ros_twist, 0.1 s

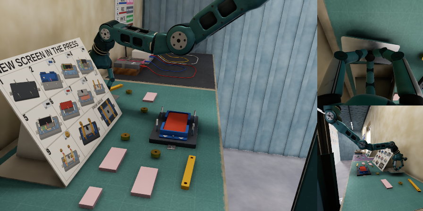R 670 58 57, 0 0 -100, -99 11 0, 17, tips 0 -16 150, 13 8 150, -16 9 151. Base. Camera -44 791 408, 48 -79 -37, -84 -53 5

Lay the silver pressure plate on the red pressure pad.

twist: {linear: {x: 0.002, y: 0.001, z: 0.022}, angular: {x: 0.00, y: 0.00, z: 0.00}}
gripper: {position: 0.002}
thumb: {thumb_x: 0.000, thumb_y: 0.025, thumb_z: -0.025}
index: {index_x: -0.030, index_y: -0.020, index_z: -0.035}
middle: {middle_x: 0.030, middle_y: -0.015, middle_z: -0.040}
cmd_vel: {linear: {x: 0.000, y: 0.000}, angular: {z: 0.00}}
